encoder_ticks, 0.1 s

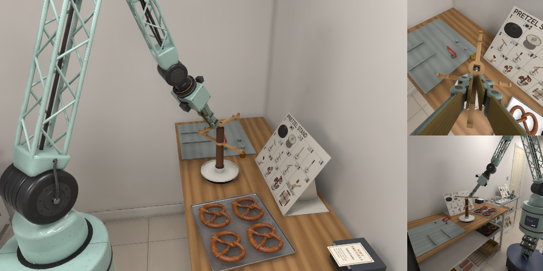R joints 44 22 133 -153 12 -19, 525 -529 294, 36 -48 -80, -81 -59 0, 10. Torso joints 155. Base. Camera -647 -336 862, 88 -11 -47, -14 -99 -2
2552,2294,3559,309,2186,1831,10,155,0,0,2048

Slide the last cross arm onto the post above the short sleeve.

2553,2301,3563,287,2195,1853,0,155,0,0,2048
